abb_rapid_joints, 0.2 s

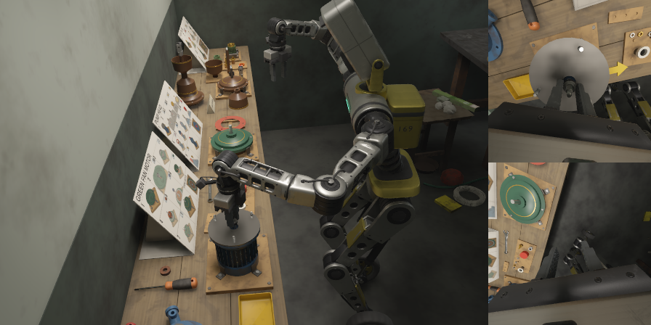R joints 137 69 -111 109 -67 107 -91, 359 -329 351, 0 0 -100, -75 -66 0, 44. L joints 83 60 -74 82 85 -99 1, 487 384 200, 0 0 -100, -34 -94 0, 25. Torso joints 389. Base. Camera 300 1311 1064, 12 -81 -57, -99 -9 -8
T_ROB_R: MoveAbsJ [137.5,69.1,-111.2,109.2,-66.6,106.7,-90.8], vmax, fine, tool0;
T_ROB_R: g_MoveTo 43.9;
T_ROB_L: MoveAbsJ [82.6,60.1,-74.1,82.5,85.1,-98.7,1.4], vmax, fine, tool0;
T_ROB_L: g_MoveTo 24.6;
Set_torso [389.1];
Set_base [0.0,0.0,0.0];

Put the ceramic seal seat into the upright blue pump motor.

T_ROB_L: MoveAbsJ [81.9,60.1,-74.3,82.6,84.8,-97.9,1.4], vmax, fine, tool0;
T_ROB_L: g_MoveTo 0.0;
